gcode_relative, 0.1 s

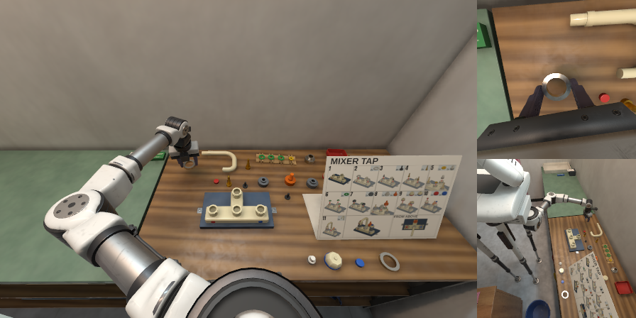R 754 342 870, 17 7 -98, 37 -93 0, 52. Base. Head 11 45. Camera 250 16 1447, 70 14 -70, 20 -98 0

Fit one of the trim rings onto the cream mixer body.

G91 G1 X-17.6 Y-14.8 Z6.1 A-0.2 B0.0 C-1.1 S42.5
